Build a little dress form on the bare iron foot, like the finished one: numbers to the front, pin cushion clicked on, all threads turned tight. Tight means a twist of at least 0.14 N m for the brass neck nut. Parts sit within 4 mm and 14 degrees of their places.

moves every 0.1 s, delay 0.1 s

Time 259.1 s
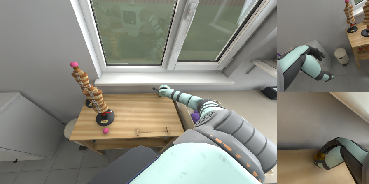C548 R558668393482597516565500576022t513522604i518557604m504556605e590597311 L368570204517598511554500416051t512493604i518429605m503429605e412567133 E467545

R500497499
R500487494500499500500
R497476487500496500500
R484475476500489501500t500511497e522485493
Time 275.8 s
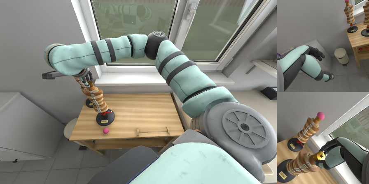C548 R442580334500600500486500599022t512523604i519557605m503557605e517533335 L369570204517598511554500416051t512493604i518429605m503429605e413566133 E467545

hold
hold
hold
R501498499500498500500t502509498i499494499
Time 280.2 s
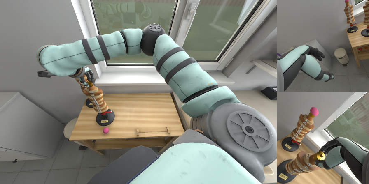C548 R442580334500600500500500600022t513522604i518558605m503557604e514529332 L369570204517598511554500416051t512493604i518429605m503429605e413566132 E467545

Rt502507499i499495499
R501498500500498500500t500501500i500499500m500500499
R502498500500493500500t500499500i500501500m500501500e505510504
R502498500499486500500t500499500i500502500m500502500
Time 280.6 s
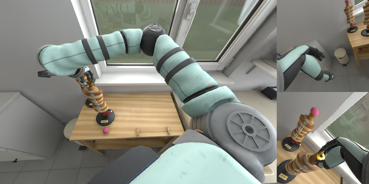C548 R442580334500600501497499600023t513521605i518558606m503557605e515531333 L369570204517598511554500416051t512493604i518429605m503429605e413566133 E467545

R502499499499476500500t500498500i500502500m500503500
R502499499500465500500t500498500i500503500m500503500
R502499499500456500500t500494500i500504500m500505500
R502499500500450500500t500496500i500502500m500503501
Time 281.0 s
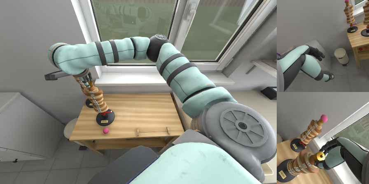C548 R442580334500600500464500593028t513519605i518561606m503560605e521539337 L369570204517598511554500416051t512493604i518429605m503429605e413566133 E467545

R502499500500446500500
R502499500500445501500
R502499500500445501500e512531500
R502499499499445500500
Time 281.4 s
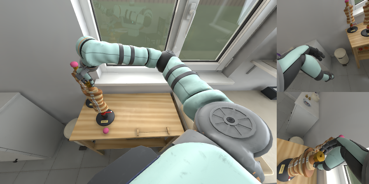C548 R442580333501600500408501539034t512516605i518563606m503563606e533554341 L369570204517598511554500416051t512493604i518429605m503429605e412566132 E467545

R502499500499445500500
R501499500500445501500
R501499500500446501500t500507500i500494500m500494500
R501498499500450500500
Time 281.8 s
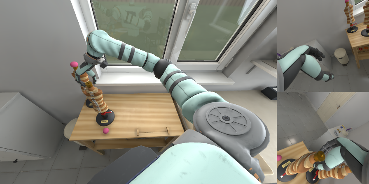C548 R442581334501600500409500458034t512516605i518563606m503563606e530562339 L368570204517598511554500416051t512493604i518429605m503429605e412567132 E467545

R502498499500458500500i500494500m500494500
R502498499500469501500t500505499i499496499m500498499
R502498499501480501500t501509498i499493498m500498499
R502498500501489500500t501513496i499491497m500497498
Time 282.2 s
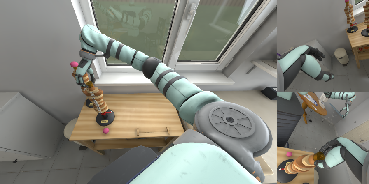C548 R442580334500600499452499412024t513521605i518558606m503557606e517558336 L369570204517598511554500416051t512493604i518429605m503429605e413567132 E467545

R502498500500499499500t500511497i500492498
R502498499500511500500t500511497i500491498m501496499
R502498499501523500500t500513497i500490498
R502498500500536500500e527514509
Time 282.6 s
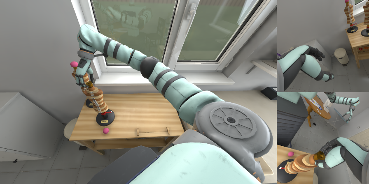C548 R442581333500600500454500411022t512522604i518558605m503557605e517557335 L369570204517598511554500416051t512493604i518429605m503429605e413566132 E467545

R502498500500545500500t502513497
R502498500500551500500t503511497i499492498
R502498499500554501500t504509498i499493498m500497499e529497507
R501498499500556501500t503507498i499494498m500498499
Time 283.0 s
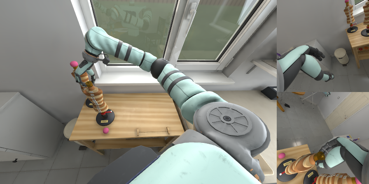C548 R442580333501600500410501457022t511522604i518557606m504557605e530561339 L369570204517598511554500416051t512493604i518429605m503429605e413566132 E467545

R501499499500556500500i500495499
R501499499500555500500e496477501
R500498499500555501500t503510498i500494499
R500498500500556501500t503513497i499491498m500497499
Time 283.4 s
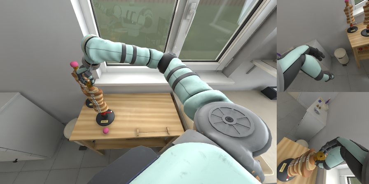C548 R442581333501600500408501538022t512522604i518558605m504557605e534553341 L368570204517598511554500416051t512493604i518429605m503429605e412566132 E467545

R501498500501554500500m500496499
R501498500501550500500
R502498500500542500500t503511497m500497499
R502498501500531499500i499492498
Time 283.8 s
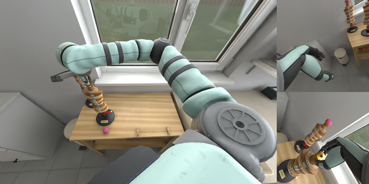C548 R442581334499600500464500593022t512522604i518557606m504556605e521538337 L368570204517598511554500416051t512493604i518429605m503429605e413566133 E467545

R502498501500520499500t503510498
R502498500500510500500i500493498m500498500
hold
hold
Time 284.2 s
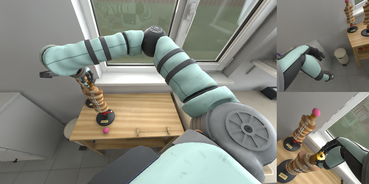C548 R442581334500600500496500600022t512522604i518557605m503556605e515531333 L369570204517598511554500416051t512493604i518429605m503429605e413566133 E467545

Rt502510498
R501498499500499500500t501505499i499496499m500499500
R501498499500497500500t500501500i500499500m500500499
R502498500500492500500t500499500i500501500m500501500
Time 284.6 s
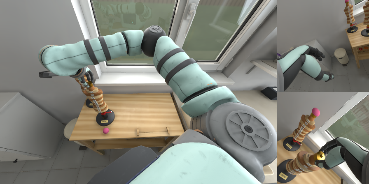C548 R442581334500600500496500600022t513522605i518557605m503556605e514531333 L369570204517598511554500416051t512493604i518429605m503429605e413566133 E467545

R502498500500486500500t500499500i500502500m500502500
R502499500500477500500t500498500i500502500m500503500e515523511
R502499499500466500500t500498500i500503500m500503500
R502499500500457501500t500495500i500504500m500505500
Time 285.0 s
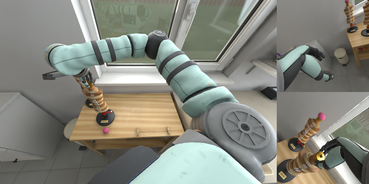C548 R442580334500600500474500596027t513520605i518560606m503558605e519536336 L369570204517598511554500416051t512493604i518429605m503429605e413566133 E467545

R502499500500451501500
R503499500500448500500t500497500
R502499499500447500500i499500500
R501499499500447500500
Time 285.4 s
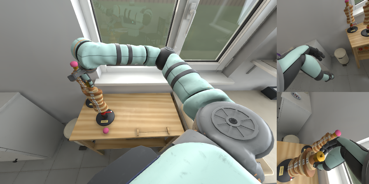C548 R442580333501600500417500555035t512515605i518563606m503563605e532551341 L369570204517598511554500416051t512493604i518429605m503429605e413566132 E467545

R501499500499446500500e501522498
R502499500499446500500
R502499500500446501500
R502498500500448501500t500506500i500494500m500495500
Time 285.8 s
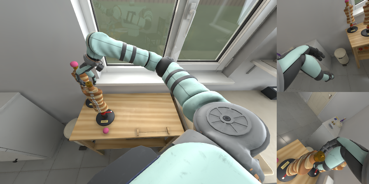C548 R442580333501600500403501478035t512515605i517563606m503563605e533560340 L368570204517598511554500416051t512493604i518429605m503429605e412566132 E467545

R501498500500452501500
R501498499500460500500t500506500i500494500m500495500
R502498499501470500500t500502500i500497500m500499500
R502498499501480500500t501507498i500495498m500498499
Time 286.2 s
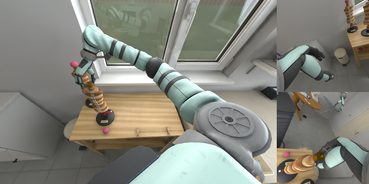C548 R442580334500600499441500419026t513520605i517558606m503559605e520558337 L369570204517598511554500416051t512493604i518429605m503429605e413566132 E467545

R502499499500489500500t501512497i500491498m500497499
R503499500500499500500t501514496i500490497m500496499
R502498500501511500500t500508498i500493498m500498499
R502498500501524500500
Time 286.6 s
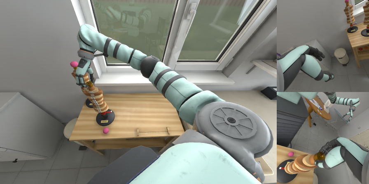C548 R442580334500600500457500410023t513522604i518557605m503557605e516557335 L369570204517598511554500416051t512493604i518429605m503429605e413566132 E467545

R502498499500535500500e526513508
R502498499500545500500t501510498i499493499
R501498500500551500500t502511497i499492498m500497499
R501498500500554501500t502513497i499491498
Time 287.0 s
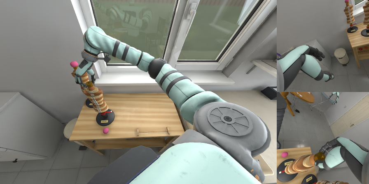C548 R442580333501600501419501442023t512521604i518557605m503558605e527561339 L369570204517598511554500416051t512493604i518429605m503429605e413566132 E467545

R501499499500555501500e519489505
R501499499500556501500t502512497
R501498500500556500500m501496499
R501498500499555500500
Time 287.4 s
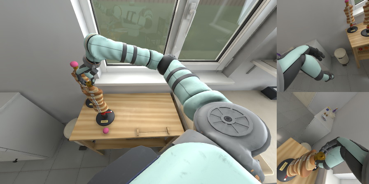C548 R442581333501600500402501521022t512522604i518557605m503558604e535555341 L368570204517598511554500416051t512493604i518429605m503429605e412566132 E467545

R501498500500556501500
R501498500500554501500
R501498500500550500500
R501498500500542500500e466471483
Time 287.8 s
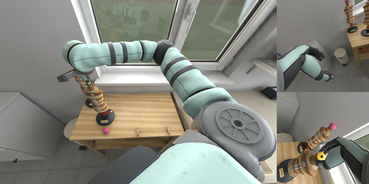C548 R442581334500600500449500586022t512522604i518557605m504557605e525540339 L369570204517598511554500416051t512493604i518429605m503429605e413566133 E467545

R502498500500532500500
R502498500500520500500t502510497i500493498m500497499
R502498500500509500500t502508498i500494498m500498499
hold
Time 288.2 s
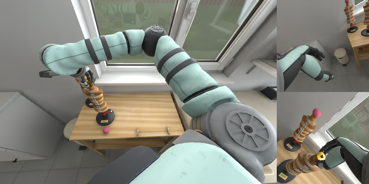C548 R442580334500600500496500600022t512522604i518557605m504557605e515530333 L369570204517598511554500416051t512493604i518429605m503429605e413566133 E467545

Rm500498500
Ri499494499
R502498499500499500500t501505499i500497499m500499500
R502498499500497500500t500501500i500499500m500500499
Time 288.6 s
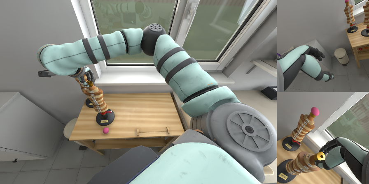C548 R442580334500600500498500600023t513522604i518557605m504558605e514529332 L369570204517598511554500416051t512493604i518429605m503429605e413566132 E467545

R501498499500493500500t500499500i500501500m500501500
R501498499500486500500t500498500i500501500m500502500
R502499500500477500500t500498500i500502500m500502500
R503499500500466500500t500497500i500503500m500503500
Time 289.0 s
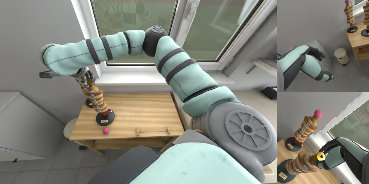C548 R442580334500600500486500599026t513520604i518558605m504559605e517532334 L369570204517598511554500416051t512493604i518429605m503429605e413566132 E467545

R502499499499457500500t500497500i500503500
R502499500499451501500t500497500
R502499500500448501500i500502500m500501500e529540508
R502499499500447501500m500501500
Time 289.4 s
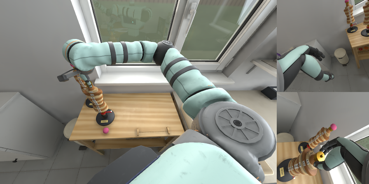C548 R442580333501600499432501573032t513517604i518561605m504561605e529545340 L369570204517598511554500416051t512493604i518429605m503429605e413566132 E467545

R502499500500446500500m500501500
R502499500500446500500
R501499500500447501500e491518497
R501499500500446501500m500501500
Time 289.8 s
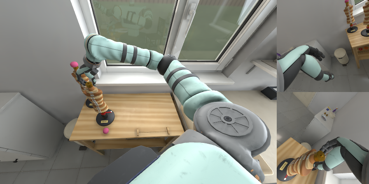C548 R442581334501600500400501500034t513516604i518563605m504562605e535558341 L368570204517598511554500416051t512493604i518429605m503429605e412567133 E467545

R502499499500448500500t500505500i500495500m500496500
R502498499500452500500
R502498499500460500500t500505500i500495500m500496500
R501498499500470500500t500504500i500501500m500496500
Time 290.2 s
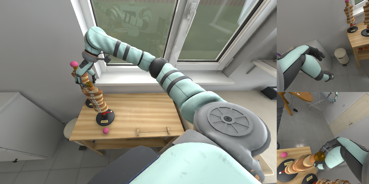C548 R442581333500600500429500430028t513519604i518560605m504560605e524559338 L369570204517598511554500416051t512493604i518429605m503429605e413566132 E467545

R502498500500480500500t500503499i499498499m499500500
R502498500501489500500t500508498i499494498m500499499
R502499500501499500500t500509497i499492498m500498499
R502498499500511500500t500506498i500495499
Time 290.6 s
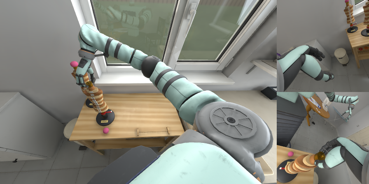C548 R442580334500600500456500410024t513522604i518558605m503559605e517556336 L369570204517598511554500416051t512493604i518429605m503429605e413566132 E467545

R502498499500523500500t500507499i500494500m500497500
R502498500500535500500
R502498500500545500500t501508498i500494499e531510508
R501499500500552500500t501510498i500494498m501496499
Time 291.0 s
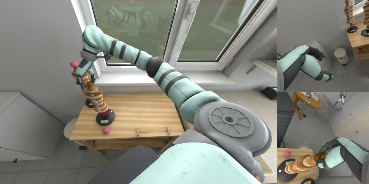C548 R442580333501600500429501429022t512522604i518557605m503558605e524559338 L369570204517598511554500416051t512493604i518429605m503429605e413566132 E467545

R501499500500555501500t502511497i499493498
R501499499500555501500
R501499499500555500500t502511497e506480503
R501499499500555500500
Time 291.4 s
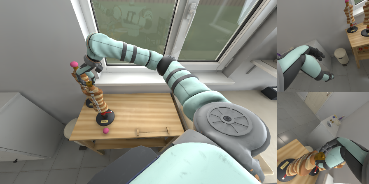C548 R442581334501600500400501503022t512522604i518556605m504558605e535557341 L368570204517598511554500416051t512493604i518429605m503429605e412566132 E467545

R500498500500556501500
R501498500500556501500
R501499500500554500500
R501499501500550500500
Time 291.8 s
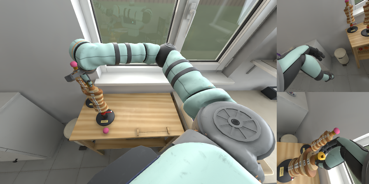C548 R442581333500600500435500576022t512523604i518556605m504558605e528544340 L368570204517598511554500416051t512493604i518429605m503429605e412566133 E467545

R502498500500542500500
R502498500500531500500
R502498500500520500500t502509498i500494499
R502498500500510500500t502507499i500496499m500497499
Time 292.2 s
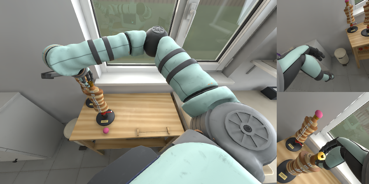C548 R442581334500600500492500600022t512523604i518556605m504558605e516530333 L369570204517598511554500416051t512493604i518429605m503429605e413566133 E467545

hold
hold
hold
R501499500500498500500t501504499i500498499m500499499
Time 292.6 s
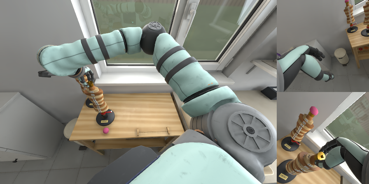C548 R442581334500600500501500600022t513522604i518557605m504558605e513528332 L369570204517598511554500416051t512493604i518429605m503429605e413566132 E467545

R501499500500495500500t500501500i500499500m500499500
R502498499500488500500t500499500i500501500m500501500e508512507 Le500500500
R502499499500481500500t500498500i500502500m500502500
R502499500500470500500t500498500i500502500m500503500
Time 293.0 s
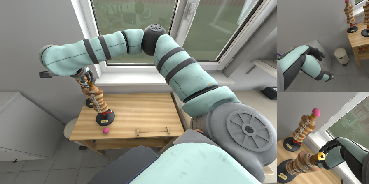C548 R442581334500600500492500600024t513521605i518558605m504558605e516531333 L369570204517598511554500416051t512493604i518429605m503429605e413566133 E467545

R503499500499460500500t499497500i500503500m500503500
R503499500499452500500t499495500i500504500m500504500
R502499499500448501500m500502500
R502499499500446501500t500498500
